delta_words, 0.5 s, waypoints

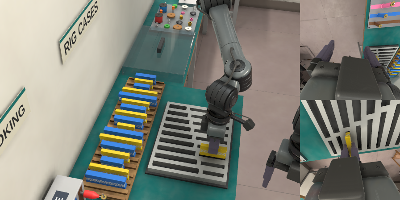R 201 890 822, 0 100 0, 22 0 97, 11. L 320 725 546, 0 100 0, -88 0 48, 94. Base. Camera 953, 1 65 76, 100 -1 0

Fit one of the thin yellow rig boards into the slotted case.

R down 19 near 1 close 11 L right 0 B500500500
